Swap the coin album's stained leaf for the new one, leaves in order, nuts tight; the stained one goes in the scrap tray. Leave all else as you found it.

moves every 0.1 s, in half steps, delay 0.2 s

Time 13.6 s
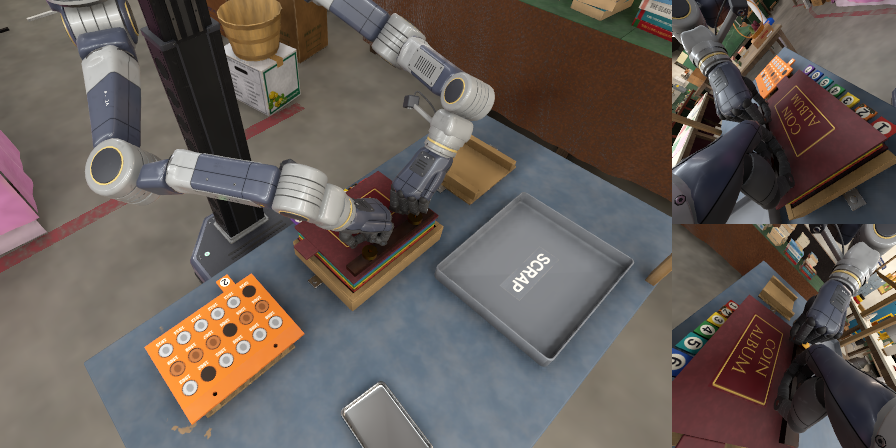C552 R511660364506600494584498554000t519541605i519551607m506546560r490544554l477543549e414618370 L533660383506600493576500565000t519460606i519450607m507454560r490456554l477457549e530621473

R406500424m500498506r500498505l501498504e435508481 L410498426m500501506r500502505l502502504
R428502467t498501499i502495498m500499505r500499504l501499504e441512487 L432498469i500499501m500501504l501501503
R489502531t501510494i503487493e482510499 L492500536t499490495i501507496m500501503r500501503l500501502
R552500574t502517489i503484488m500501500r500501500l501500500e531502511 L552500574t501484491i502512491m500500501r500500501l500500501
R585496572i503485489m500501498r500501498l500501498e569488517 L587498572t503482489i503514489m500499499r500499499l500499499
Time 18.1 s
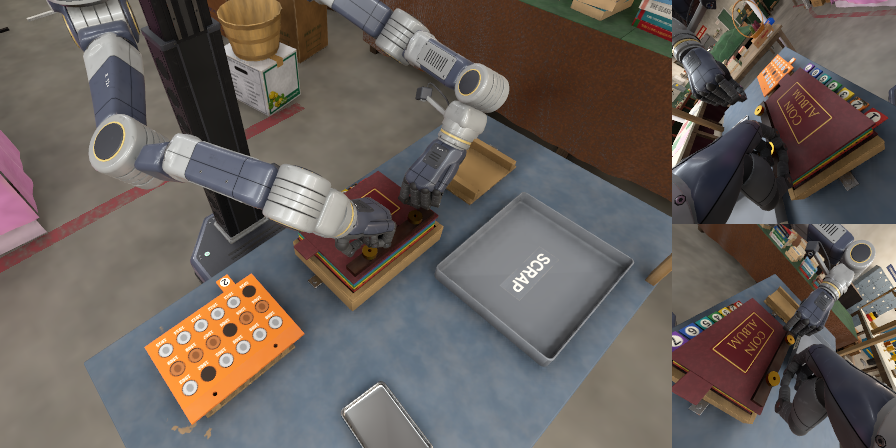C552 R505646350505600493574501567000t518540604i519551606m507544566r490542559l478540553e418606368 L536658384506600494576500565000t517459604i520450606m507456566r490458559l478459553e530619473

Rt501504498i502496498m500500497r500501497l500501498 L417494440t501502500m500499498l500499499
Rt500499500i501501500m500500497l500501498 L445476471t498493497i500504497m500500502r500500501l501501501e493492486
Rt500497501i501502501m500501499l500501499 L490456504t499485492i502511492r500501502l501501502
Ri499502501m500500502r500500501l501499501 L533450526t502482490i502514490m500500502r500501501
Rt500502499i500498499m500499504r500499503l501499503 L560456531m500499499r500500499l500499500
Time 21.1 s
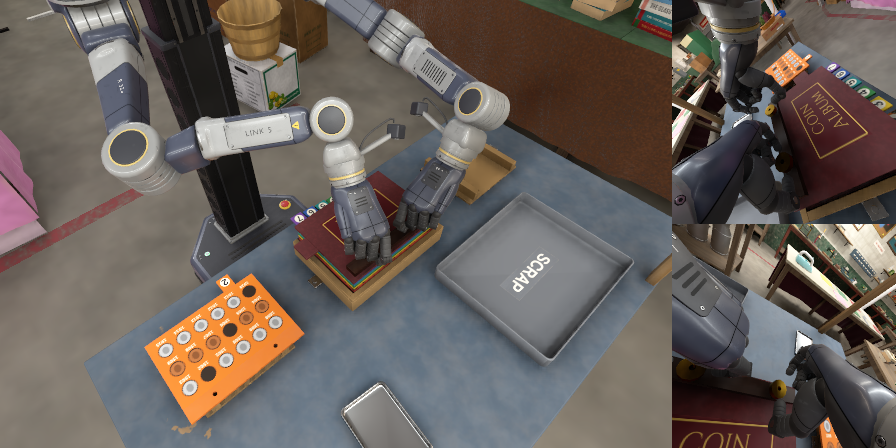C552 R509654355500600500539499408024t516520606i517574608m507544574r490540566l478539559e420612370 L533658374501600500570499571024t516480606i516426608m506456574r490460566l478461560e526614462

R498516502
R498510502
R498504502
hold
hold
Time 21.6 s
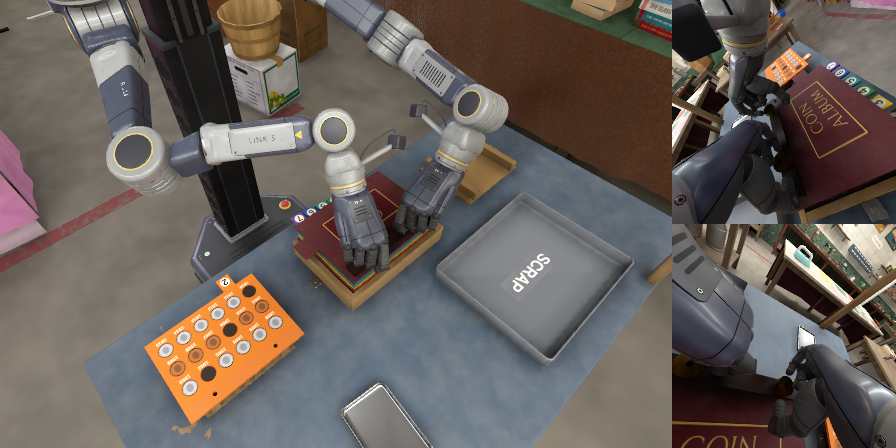C552 R509659355500600499538500407024t516520606i517574608m507544574r490540566l478539559e420615371 L532659374501600500570499571024t516480606i516426608m506456574r490460566l478461560e525614462

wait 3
R500498500
hold
hold
R498498502
hold
Rt500504500i500495500 Lt501496500i501505500
hold
Ri500495500 Li500505500
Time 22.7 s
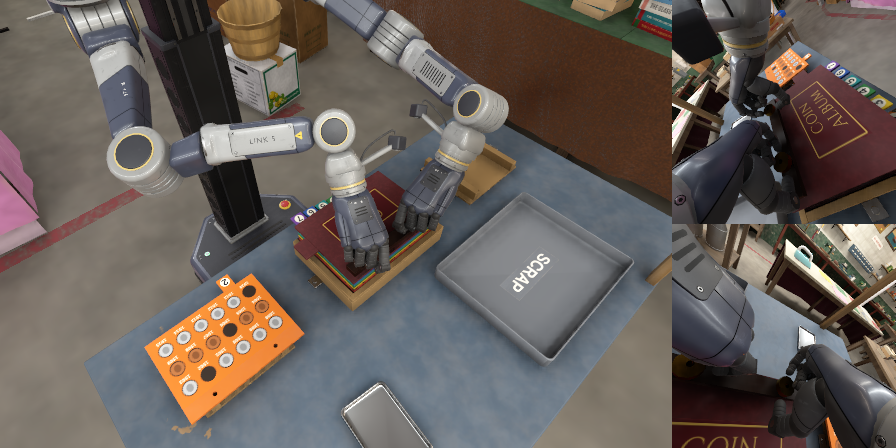C552 R509659355500600499538500408024t516520606i517574608m507544574r490540566l478539559e420615371 L532659374501600500570499571024t516480606i516426608m506456574r490460566l478461560e526614462

Rt501503500i501495500 Lt500497500i500505500
Ri501495500 Li500505500
Rt501502500i501495500 Lt500498500i501505500
Rt500503500i500500499 Lt501497500i501505500
Rt499500500i500498499 Lt501497500i500499500
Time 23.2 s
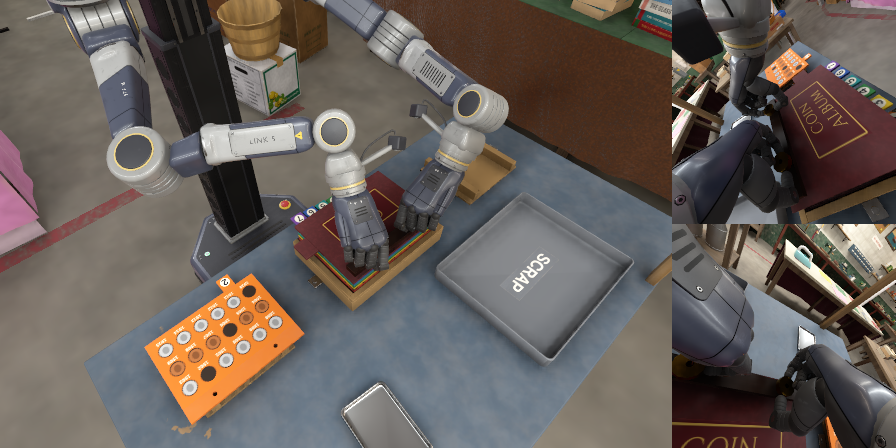C552 R509659354500600499538499407014t517525607i518566608m507544574r490540566l478539559e420615371 L532659374501600500570499571014t517474606i517435608m506456574r490460566l478461560e525614462

Rt500502499i501495498m500500499r500500499l501500499 Lt500499500i500502499
Rt500505498i501492497m500500497r500500497l501500497 Lt500496498i501506497m500500497r500500497l501500498
Lt500494497i501509496
Rt500505498i501493497m500500497r500500497 Lm500500497r500500497l501500497
Rt500507498i501492497m500500497r500500497l500500498 Lt500493498i501509497m500500497r500500497l501500497
Rt500505498i501493497m500500497l500500498 Lm500500497
R498498502500490500500t500502499i501495499m500500497r500500497l500501498 L498498504500490500500m500500497r500500497l500500498
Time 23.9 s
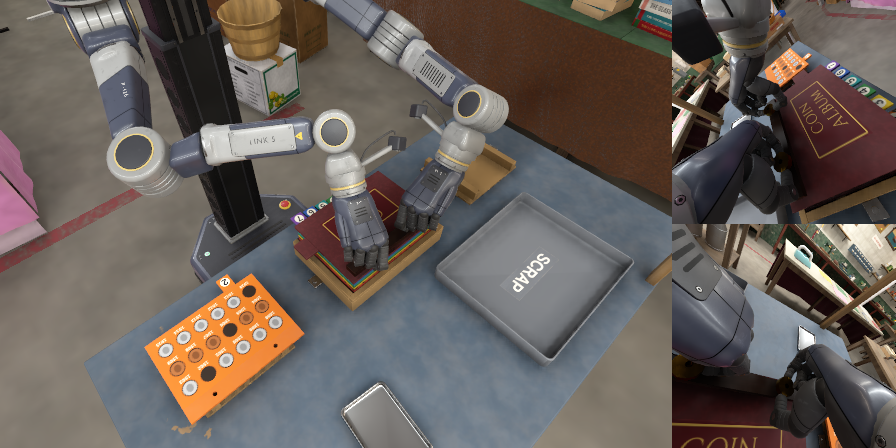C552 R509659354500600500538500407012t517527606i518565608m507544571r490540563l479539556e420615371 L532659374501600500570499571011t517472606i518436607m506456571r490460563l479461557e525614462

R498498502500470500500m500500497r500500497l500501498 L498498504500470500500m500500497r500500497l500500498e513516527
R500498502500452500500m500500497r500501498l500501498 L500500504500452500500
R500498502500438500500e457500484 L500500504500438500500m500500497r500499497l500499498
R500498502500428498500 L500500504500428500500
R500498500500426498500r499502499 L498500504498426500500
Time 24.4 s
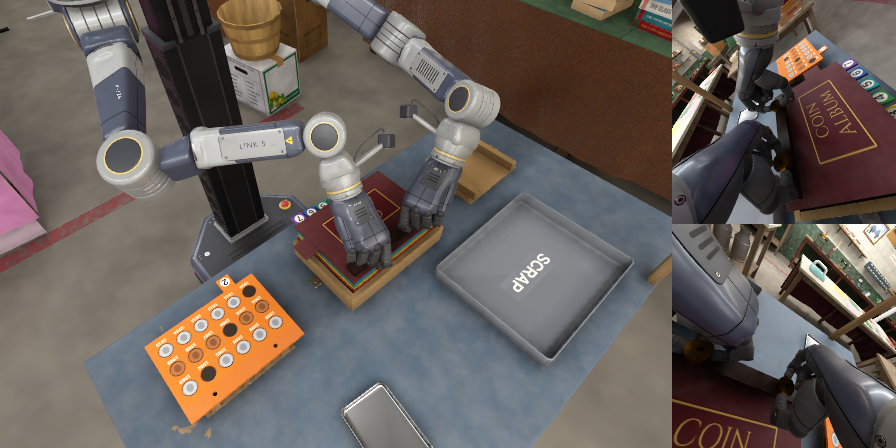C552 R509659354500600500556500417012t518528607i518565608m507544566r490540559l479540553e415615370 L532659374501600500554499584010t517472607i518436608m506456566r490460559l479461554e528618468

R500498502500426500500i501494497 L498498504498426500500m500499498r500499499l500499499
R500500502500428500500t500503498i501493497m500501499l500501499 L498498504500426500500
R500500502500428500500t500504498i501492497m500501498r500501499e502496500 L498500502500426502500e496502498
R500498502500426500500t500505498i501492497r500501498l500501499 L498500502500426500500r499499499l500499499
R500498502498426500500t501506497i502491496 L498500504500426500500
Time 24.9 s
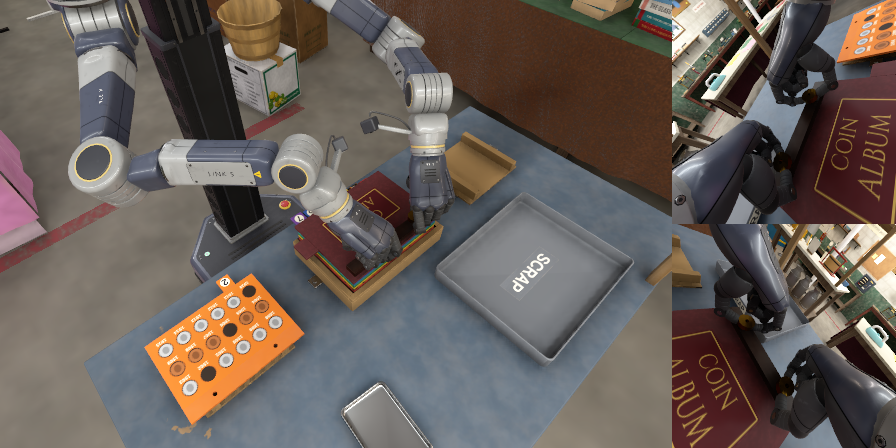C552 R510659354500600500596500471012t517528606i518565608m507544565r490542558l478541552e407616367 L533659375501600501488500599011t516471606i517436608m506455563r490459557l478459552e529625477

R500500502498426500500 L498500504500426500500
R500498502500430500500 L498498504500430500500
R500498504500436498500t500506498 L498498502500438500500e482488457
R498498506500452498500m500500499 L498498502500454500500
R498496506500470500500 L498498502500472500500
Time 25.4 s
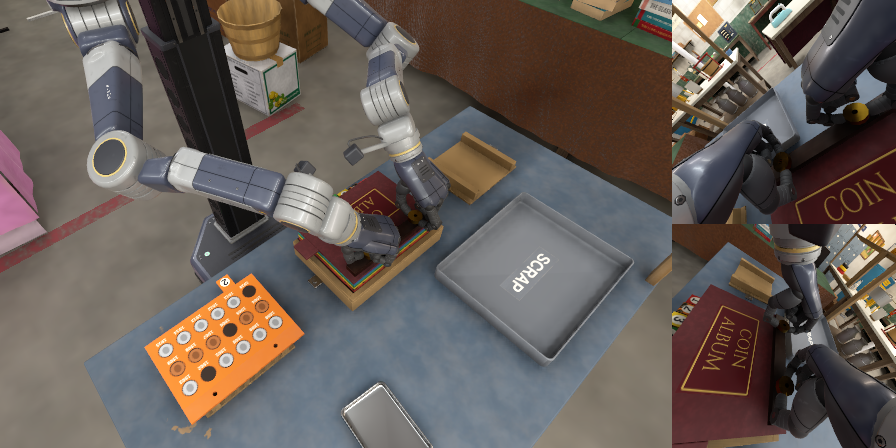C552 R510659354500600500592500538012t518528606i518564608m507545563r490543556l478542551e416614369 L533659375500600500428500570011t517471606i517436608m506455563r490458556l478458551e525625470

R498494504500486500500t500505498i500492497 L498496502500486500500
R498490502498496500500t501504498i501493497 L500490502500494500500
R498488502t501503498i501494498 L500488502
R498488502t501501499i501495498m500500501 L498486502
R498490502500500500500t500501499m500500502r500499501 L498484502
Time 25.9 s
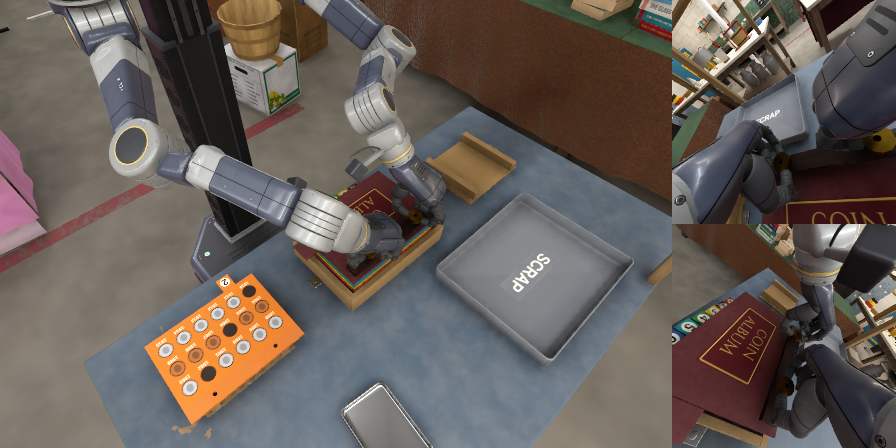C552 R510658355501600501579499561012t517528607i517565608m507545562r490543556l478542551e423610371 L532658375500600501413499549011t517472607i517436609m506455563r490458556l478458551e523624465

Rl501499501
hold
R496498504
hold
R496496504 L498494502t501496497i501506497
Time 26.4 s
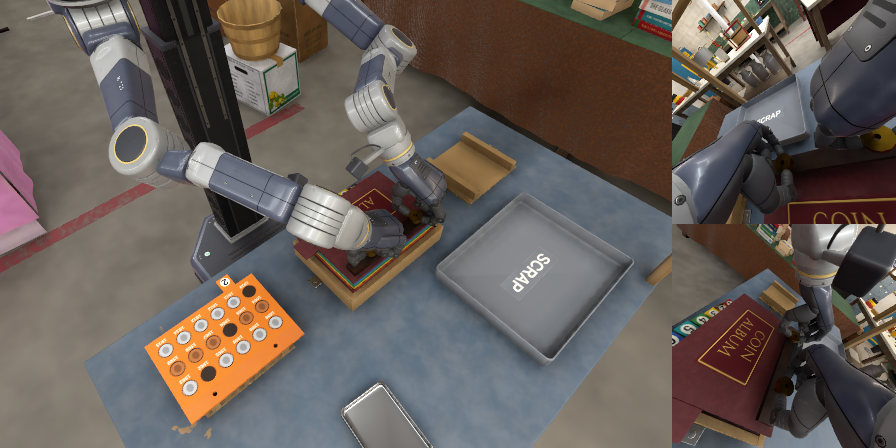C552 R510656355500600500579499561012t518528607i518565608m507545564r490542557l479541552e423609371 L532657375500600501413499549011t517472608i517436609m506455563r490458556l478458551e523623465

R496486504 L498498502t500499500i500501500
R496478500500502500500 L498502502t500501500i500499500
R492474496500508500500e494484492 L498504502t500503500i500497500
R484478491500518500500 Lt500504500i500497499
R477488483500526500500 L498504502502502500500t499506499i499493499m500500502r500501502l500501501
R473496481500532500500 L498500502502506500500t499506500i499492499m500501506r501503503l500500503
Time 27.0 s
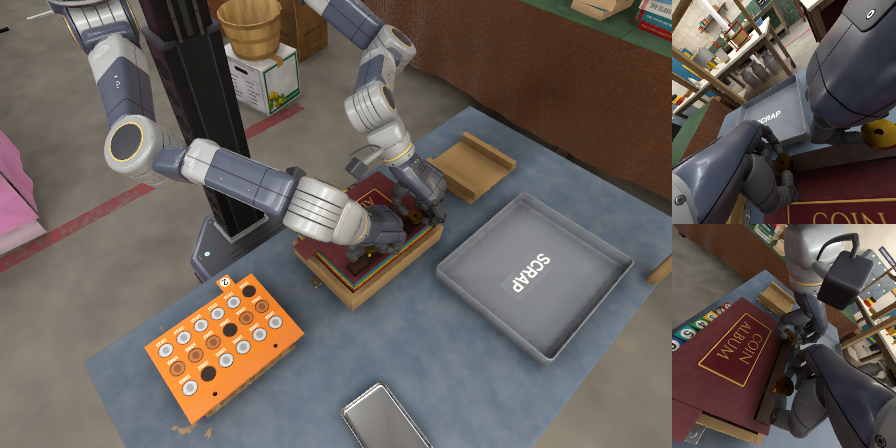C552 R510652354500600500581500559012t518528607i518565608m507545564r490542557l479541552e422608370 L533658375500600500413500549014t517474608i517434610m506455563r490458556l478458551e523623465

R473498479500534500500 L498490502500514500500t499503499i499494499r500501506l500501504
R473496479500534500500 L500482502498526500500t500501499i500498499m500500506l501502506
R471496481500536500500 L500480504500538500500m500500506r500500503
R473496479500536500500 L500484504500552500500r500500502l500500502
R473496479500534500500t499502498m500499501r500500501e462502494 L498490502500568500500r500500502l500500502e524496537
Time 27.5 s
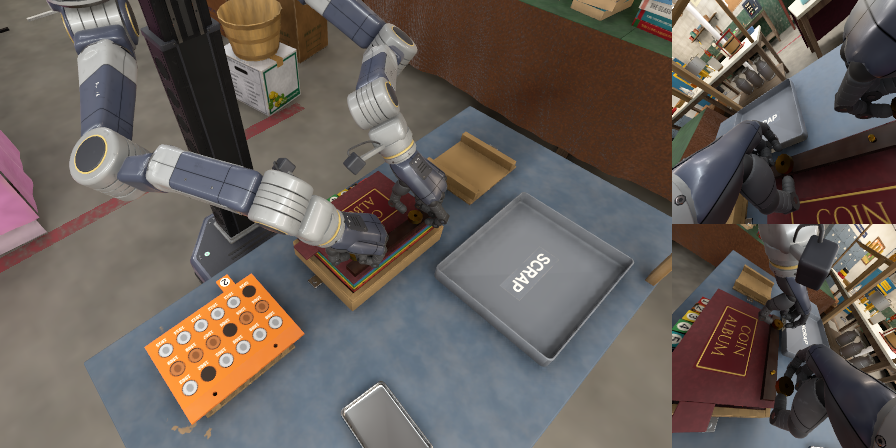C552 R503651348500600500595500533012t518528607i518565608m507545564r490542557l479541552e409611366 L532656375500600500419500559024t516480607i516426608m506456569r490460561l478460555e524623467

R473498479500534500500e462498494 L498496500500580500500m500500501r500500502
R473498479500534500500 L500496500500584502500r500500502
R475498481500530500500 L500498502500586502500r500500502
R481498485500524500500 L500498500500586500500
R488498493500516500500 L500498500498586500500
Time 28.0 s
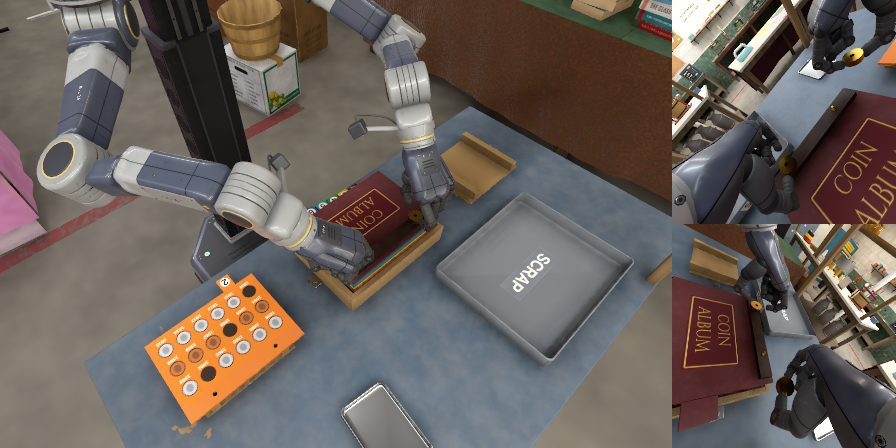C552 R496651342500600500600500499012t517528606i518565608m507544565r490542558l479541552e397612364 L532654375500600501472499596024t516480606i516426608m506456574r490460565l478460559e530623475

R494498498 L498498500498588500500
L498498500500582500500
L498498500500570500500
L496500502498554500500
L496506504498530500500
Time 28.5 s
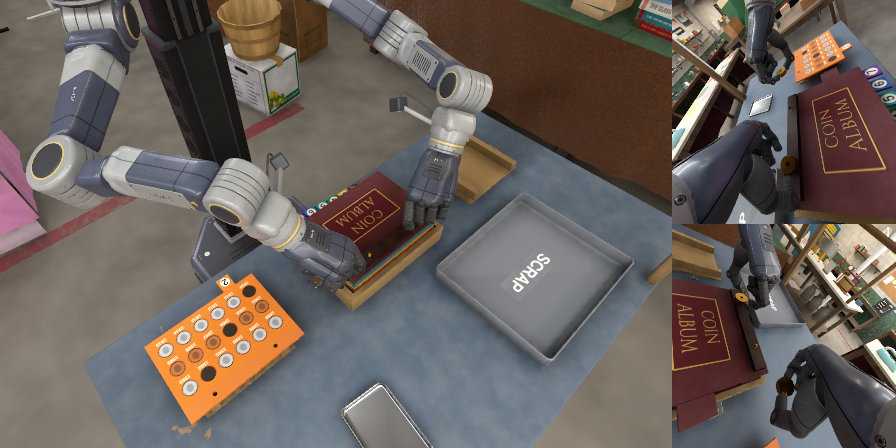C552 R493651340501600500599499487012t517528606i518565608m507544565r490542558l479541552e394613364 L533654374501600501550499587024t516480606i516426608m506456574r490460566l478460559e529617468

L498510504
L500516504
L500518504
L500516504
L500508502
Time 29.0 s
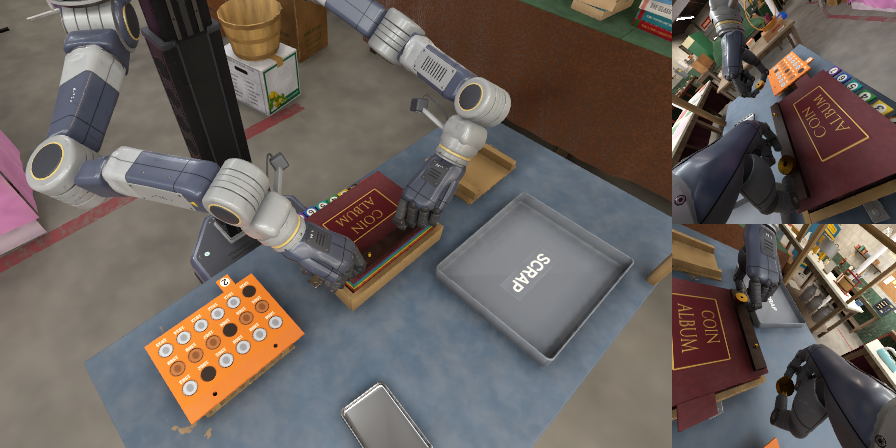C552 R493650340501600500599500487012t517528606i518565608m507544565r490542558l479541552e394613364 L532656374500600500570500571024t516480606i516426608m506456574r490460566l478460559e526613462

L498502502
hold
hold
Lt500498500i500503500
Lt501496500i501505500
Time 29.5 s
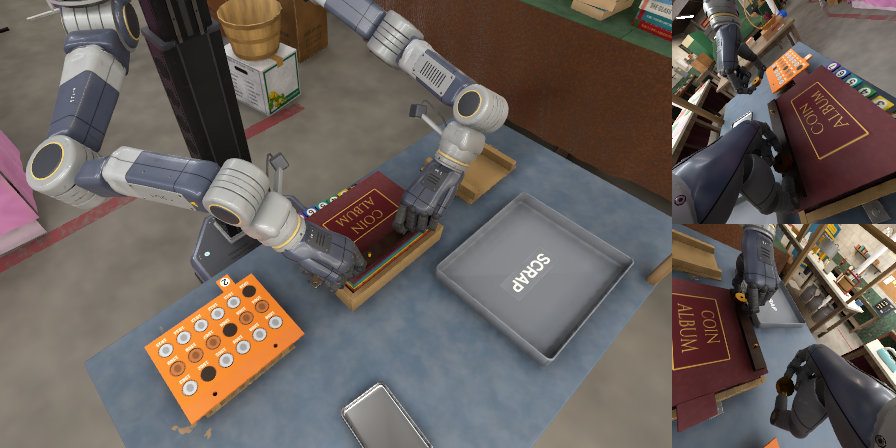C552 R493650339501600500599500487012t517528606i518565608m507544565r490542558l479541552e394613364 L532659374500600500570500571024t516480606i516426608m506456574r490460566l478460559e526614462

Li501505500
Lt501496500i501505500
Lt500497500i500505500
Li500505500
Li501505500
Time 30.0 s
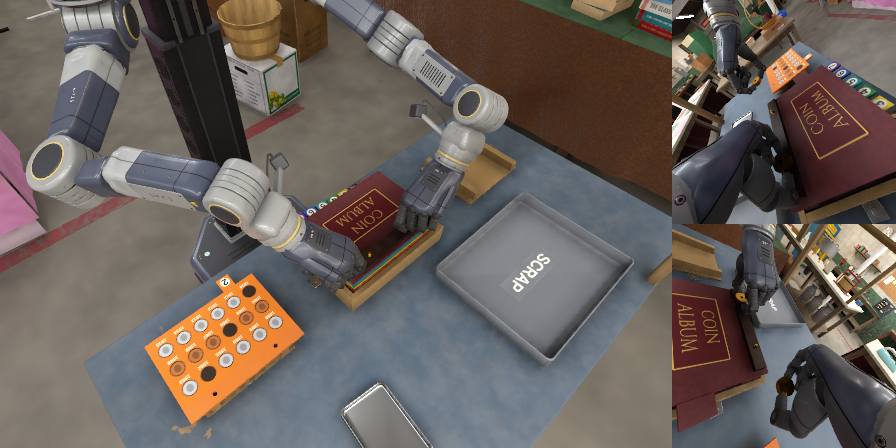C552 R493650339501600500599500487012t517528606i518565608m507544565r490542558l479541552e394613364 L532659374500600500570500571016t517476607i518433608m506456574r490460566l478460559e526614462

Lt500500499i500502499
Lt500497498i501504497m500500498r500500498l501500498
Lt500493497i501506496m500500497r500500497
Lm500500497l501499497
Lt500493498i501508497m500500497r500500497
Lm500500497r500500497l501500498
L498498504500486500500m500500497l500500498
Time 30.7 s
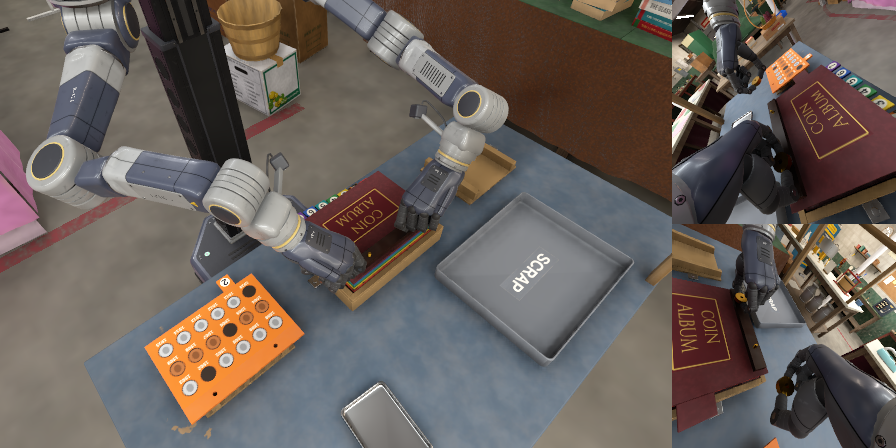C552 R493651339501600500599500487012t517528606i518565608m507544565r490542558l479541552e394613364 L532659374500600500570500572012t517473606i518436607m506456571r490460563l479460557e526615462

L498498504500466500500m500500497r500500497l500500498e515518531
L500498504500446500500
L500498504500434500500m500500497r500499497l500499498
L500498504500428500500
L500498502500426500500m500500497r500499498l500499498
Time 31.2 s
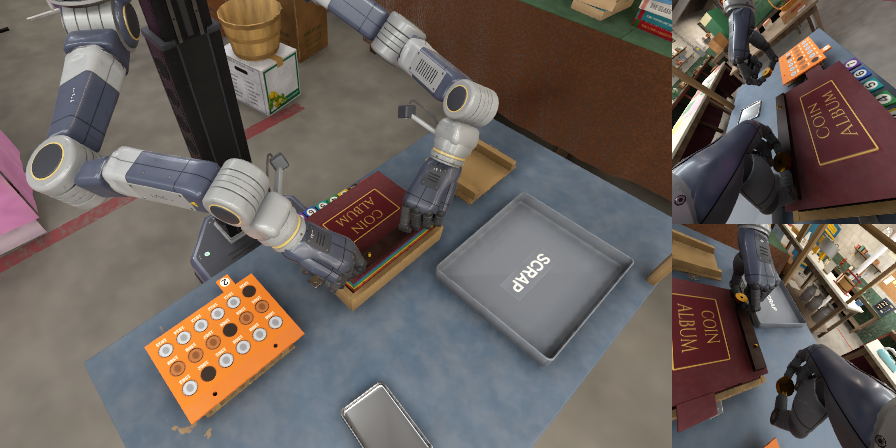C552 R493650339501600500599500487012t517528606i518565608m507544565r490542558l479541552e394613364 L532659374501600500551499586011t517472606i518436607m506456567r490460559l479460554e528619469

L498498504498426500500
L498498504498426500500e500506510
L498500504500426500500m500499499r500499499l500500499
L498498502500426500500
L498498502500426500500
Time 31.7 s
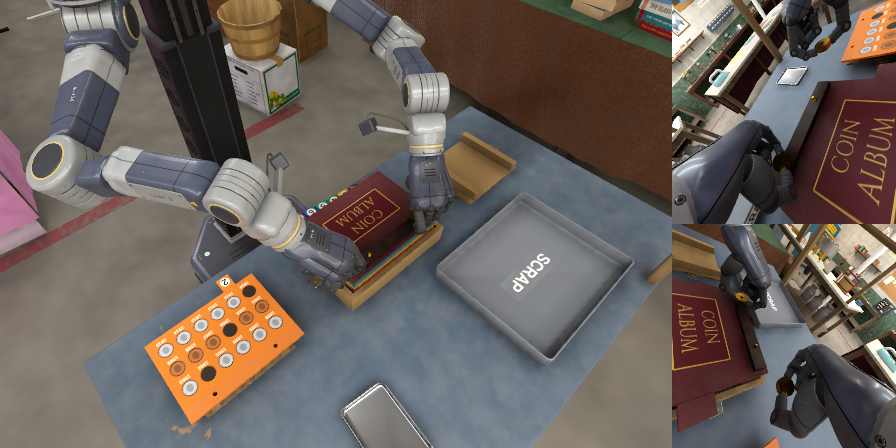C552 R493650339501600500599500487012t517528606i518565608m507544565r490542558l479541552e394613364 L533659375501600500484500599011t517472606i518435607m506456563r490459557l478458552e530624477

Rt501501500 L498498504500428500500t501495498r499499499
L498498504500432500500e482490459
L498500502500440500500
L498498502500458500500
L500496502500476500500
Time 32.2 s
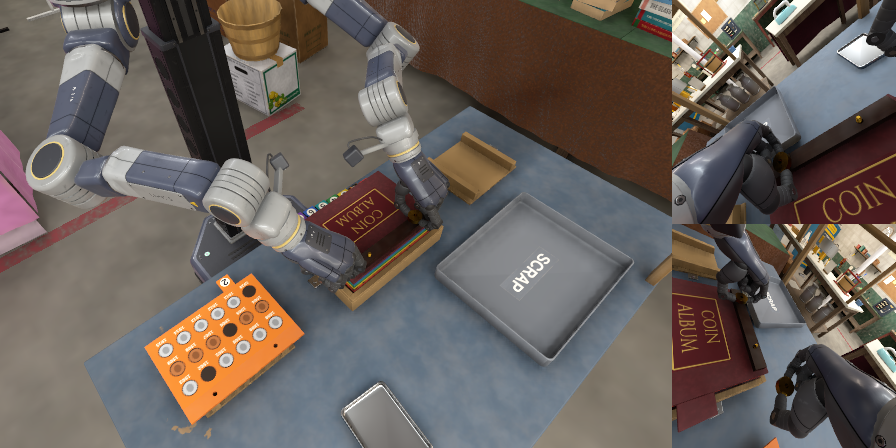C552 R493651339500600500599500487012t518527607i518565608m507544565r490542558l479541552e394613364 L532659375500600500426500567012t517472606i518435607m506455562r490458556l478458551e526624470

L500494502500490500500
L500490504
L498488502
L498488502
hold
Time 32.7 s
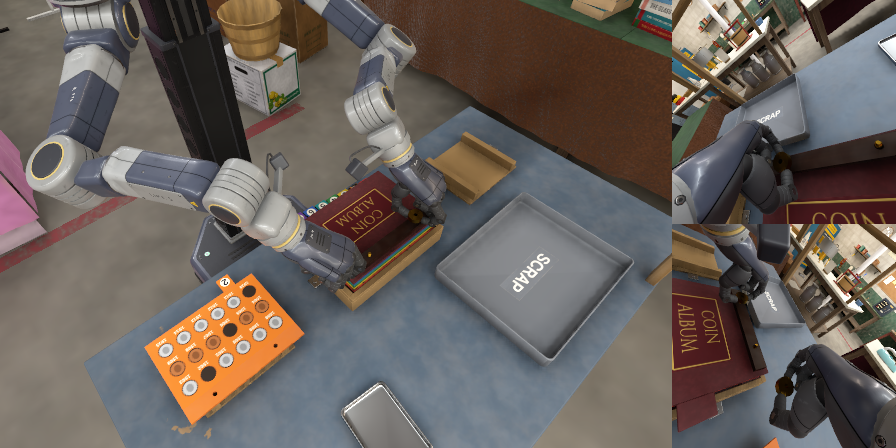C552 R493650339501600500599500487012t518527607i518565608m507544565r490542558l479541552e394613364 L532658375500600500413500549012t517472607i518435607m506455562r490457556l478458551e523623465

hold
hold
Rt499502498 L500490502
L502480504
R498498500498504500500 L506474510500508500500
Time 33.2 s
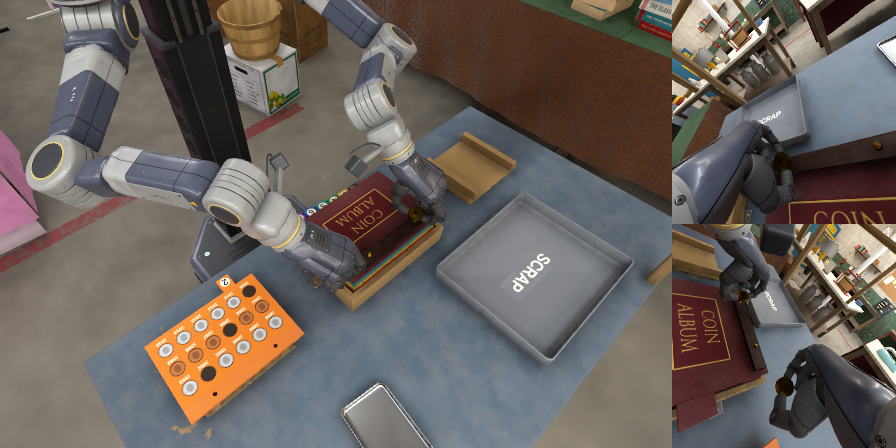C552 R493651339501600500599500487012t518527607i518565608m507544565r490542558l479541552e394613364 L532656375500600501413500549012t517472607i518435607m506455562r490457556l478458551e523623465

R496498500498506500500 L515476515500516500500
R494498500500508500500 L523486525500524500500
R494500500500510500500 L531494531500532500500
R492500498500512500500 L536498532500534500500e527506553
R492498496500512500500 L536498534500534500500e525504553
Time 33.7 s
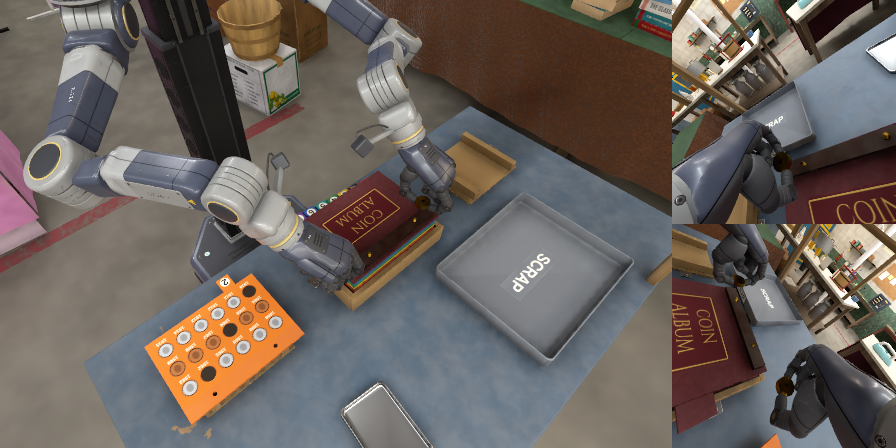C552 R492651339501600500598499482012t517528606i518565608m507544565r490542558l479541552e393613364 L536652379500600501421500561012t517472607i518435607m506455562r490457556l478458551e527622469

R492498498500512500500 L534498534500536500500e518506551
R492500498500514500500 L534498532500536502500e514506547
R492500498500514500500 L534498532500536502500e512504541
R492500496500512500500 L534500532500536500500e512502539
R492506496500512500500 L529506529500536500500
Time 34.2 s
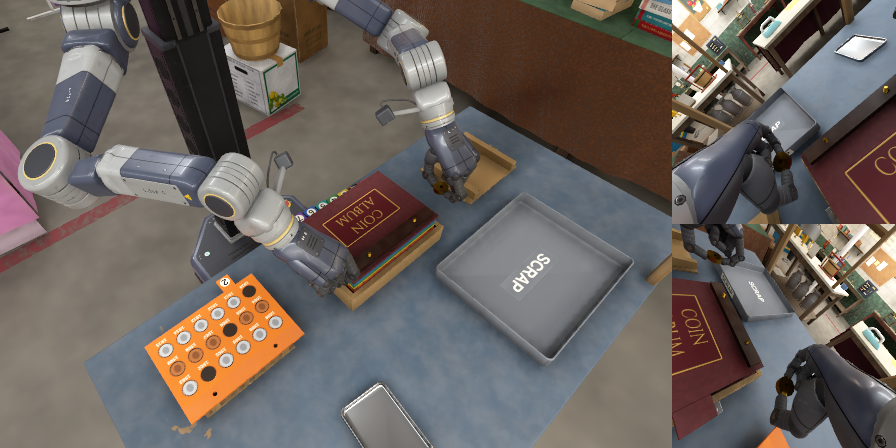C552 R490651338501600500595500470012t517528606i518565608m507544565r490542558l479541552e391613364 L546651387500600501446499584012t517472607i518435607m506455562r490457556l478458551e533624484

R492516496500512500500 L525516525500536500500
R494534496498512500500e496510504 L517532517498536500500
R494548496500512500500 L510546510498534500500
R492554496500512500500 L506556508500536500500
R490556494500514500500 L506556506500536498500
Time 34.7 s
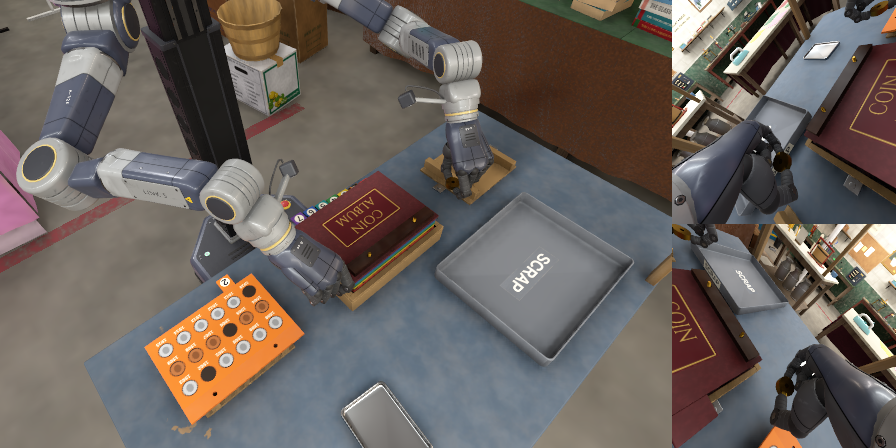C552 R489657336500600500591499459012t517528606i518565608m507544565r490542558l479541552e389615365 L553657393500600500478500597012t517472607i518435607m506455562r490457556l478458551e534626492

R492556494500514500500 L506556506500536498500
R492556494500512500500 L506554506500536500500
R494552496498510500500e502520510 L504552506500534500500
R494548496498510500500e504516508 L502550506500528498500
R496542498e504516508 L502542506500518498500
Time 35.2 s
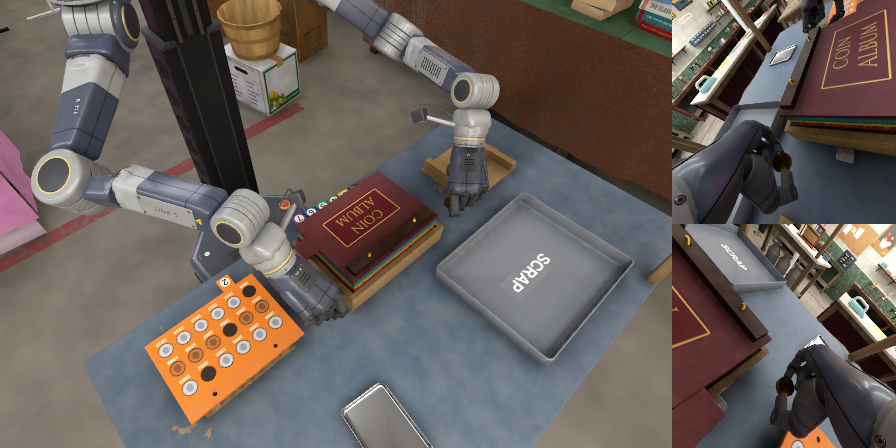C552 R487673334500600500586500448012t517528606i518565608m507544565r490542558l479541552e388623368 L555673394500600500511500599012t517472607i518435607m506455562r490457556l478458551e531630491

R498532502500502500500e506514508 L500532504500510500500
R498520502500502500500e506508506 L500520502
R498512500 L498512502
R498506502 L498506502
hold
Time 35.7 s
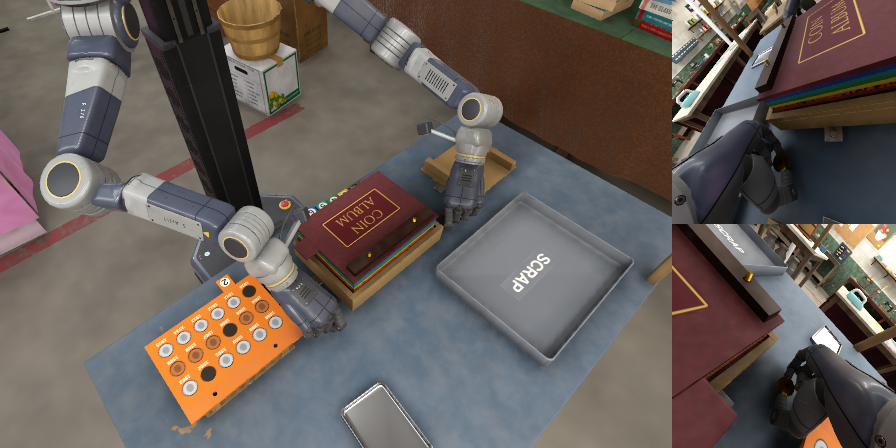C552 R486682334500600500583500445012t517528606i518565608m507544565r490542558l479541552e388626370 L556682395500600500524500597012t517472607i518435607m506455562r490457556l478458551e530631488

hold
hold
Rt500501500i500497499 Lt500497499i501504499
Rt501500500i500499500 Lt500499500i500501500
Rt500498500i500501500 Lt500502500i500499500
Rt499497500i500503500 Lt500503500i500498500
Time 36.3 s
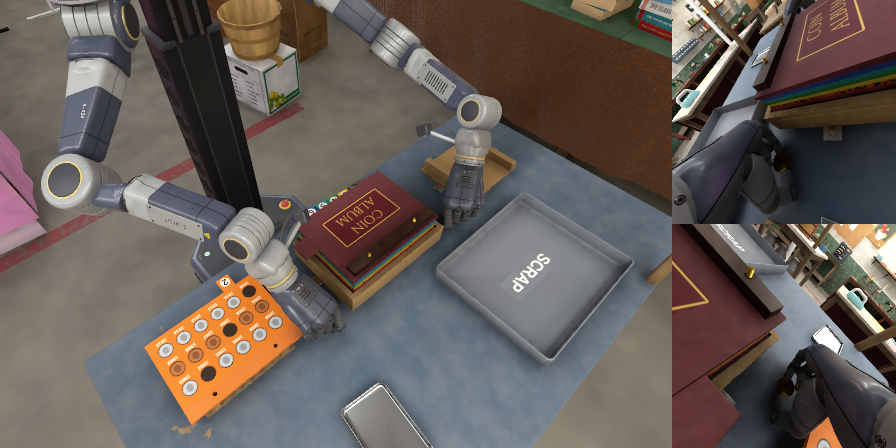C552 R486683334500600500583500445012t517527607i517565608m507544565r490542558l479541552e389627371 L556683395500600500523500597012t517472607i518435608m506455562r490457556l478458551e529631488

Rt499496500i500504499 Lt500504500i500497500
Rt499494500i499507499m500500502r500500502l500499502 Lt499507501i499493500m500501503r500501502l500501501
Rt499496499m500499505r500498503 Lt499505500i499492500m500501507r500502506l501503503
Rm500500506r500498504l501498503 Li499493500m500502507r500501504l501502505
Rm500500506r500498504l501498503 Lt499501499i499496500m500500506r500501503
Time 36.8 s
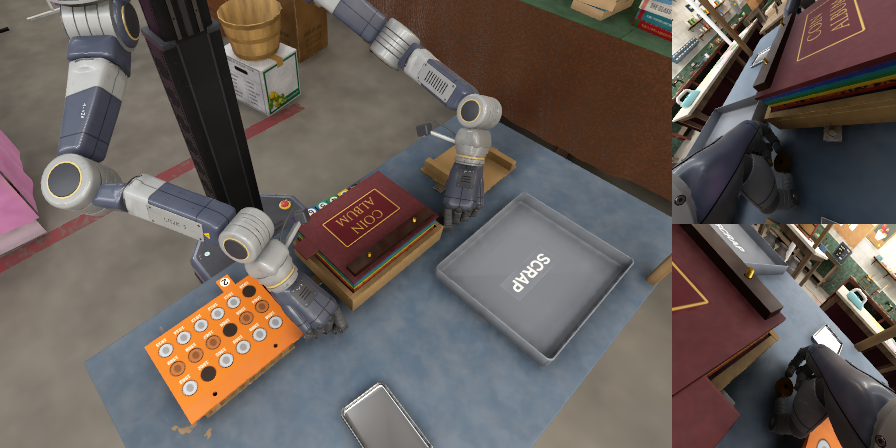C552 R486683334500600500583500445022t517521607i517571608m507544566r490542559l479540553e389627371 L556683395500600500523500597021t517478607i517430608m506456564r490458557l478459551e529631488

Lt500500499m500500505r500501505
R498490502r500500502l500500502 L498490502t500499499l500499503
R498472502i500499500m500500501r500500502 L498472502r500500504
R500446504500504500500l500500501 L502446504i500502500m500500501l500500502
R502424508500512500500r500500502l500500501 L506422510e522470507
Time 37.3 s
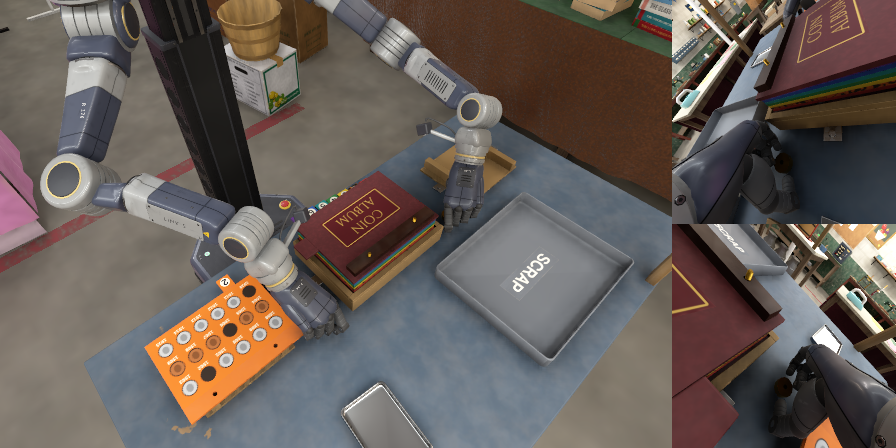C552 R486681334500600500583500445023t516520606i516574608m507543573r490540564l479538557e388627370 L556682395500600500523499597024t516480606i516424608m506457573r490460565l478460557e529631488

R506410510500520500500l500500501e513462479 L511412514i500502500l501500501e524462509
R511408514500528500500e523456479 L513414519l501500501e522464507
R513420513500528500500l500501501e527462485 L513426519i500501500e518468505
R509442512500522500500e526474491 L511446514l500501501
R504466508500514500500e518484495 L506468508
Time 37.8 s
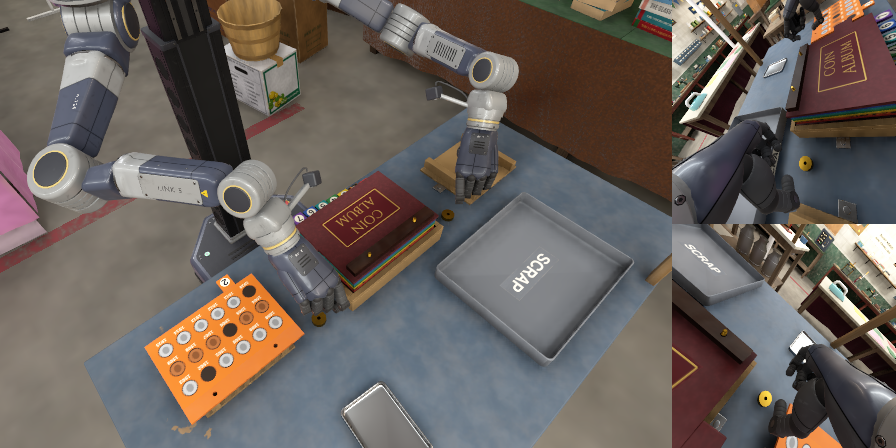C552 R488660336500600499572499431023t516520606i517573608m507543574r490540566l479538559e390618366 L559661398501600500523500597022t516479606i516426608m506457574r490460566l479460559e535624491

L502486504
hold
hold
hold
hold
hold
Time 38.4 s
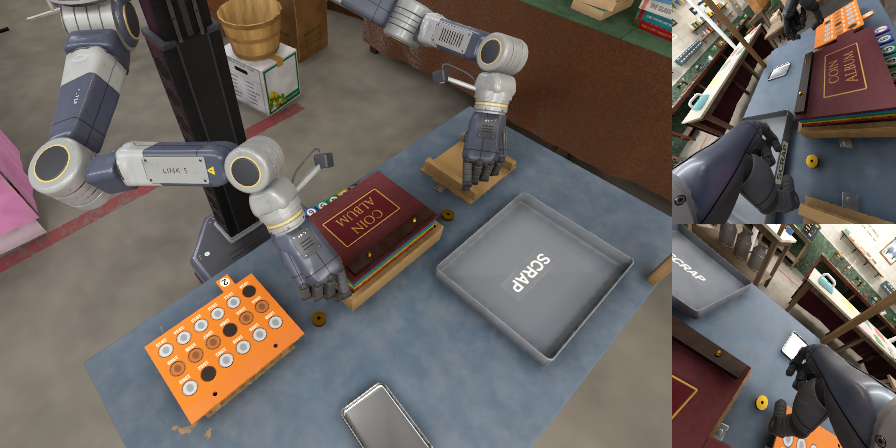C552 R489654337500600500566499425023t516520606i517573608m507543574r490540566l478539559e393615365 L560655400500600500523500597022t516479606i517427608m506457574r490460566l478461560e536620492

Lt501502504i500497506m500500505
Lt502510514i501486515m499495523
Lt501521517i503475516m499478542
Lt498529511i504476509m500445543
Lt499522504i506484502m501447526
Lt499511500i505492499m502460507
Lt499504499m501483500
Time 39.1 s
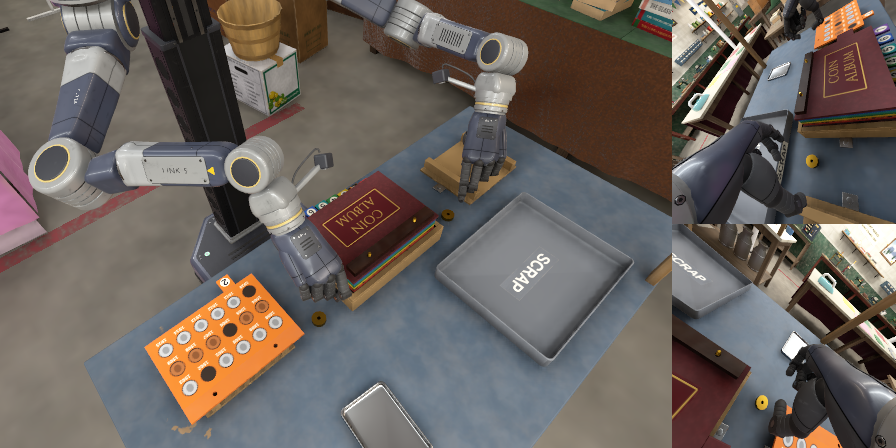C552 R489654337500600500566499425023t516520606i517573608m507543574r490540566l478539559e393615365 L560655400500600500523500597080t517505624i520399625m505421623r490460566l478461560e536620492

hold
Rt501500501
Rt501499504i500503505m499500504
Rt502492513i501513514m499503521
Rt501480516i501525516m498521540
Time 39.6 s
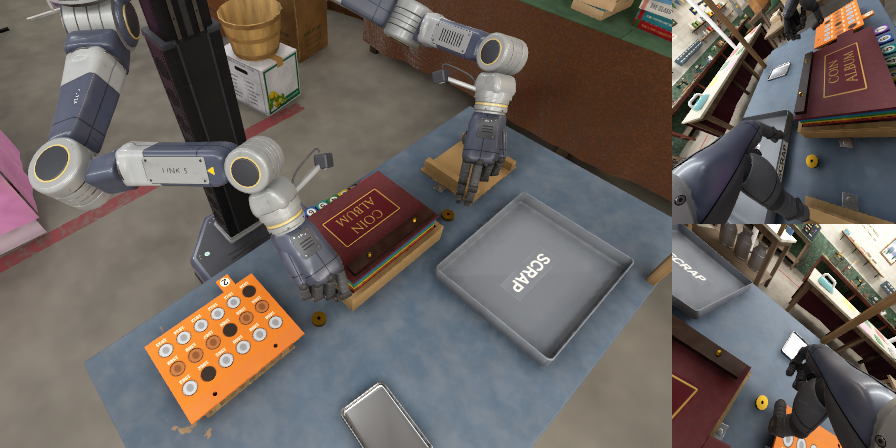C552 R489654337500600500566499425023t516520607i516573608m507543574r490540566l478539559e393615365 L560655400500600500523500597096t516512623i523397625m507394625r490460566l478461560e536620492

Rt501472512i504527509m500554544
Rt500477504i505515503m500553528
Rt498488500i506505500m502540509
Rt497495499i504502499m501518500
Ri502502500m501508500
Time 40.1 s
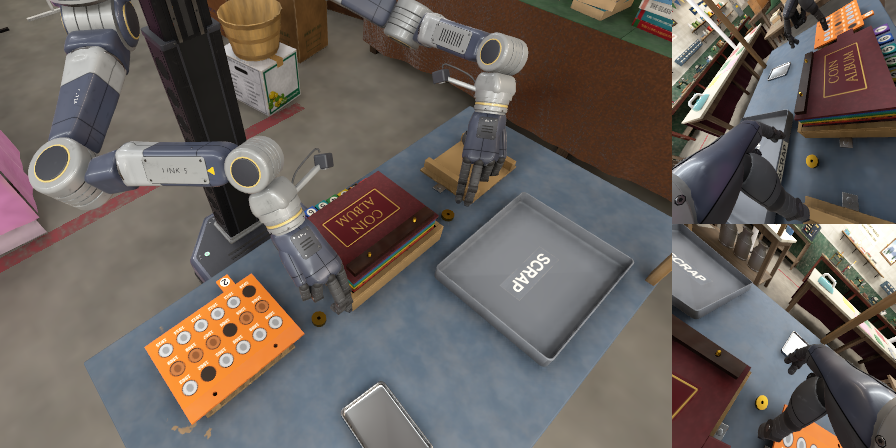C552 R489654337500600500566499425093t518491623i521604625m505595625r490540566l478539559e393615365 L560655400500600500523500597096t516512623i523397625m507394625r490460566l478461560e536620492

Rt499505501i501498501m500497500
R506494508t500516501i500485501m500487500
R517490517t500516501
R531484531t500513500i500490499m500488500
R544480542t500513500i500489500m500488500
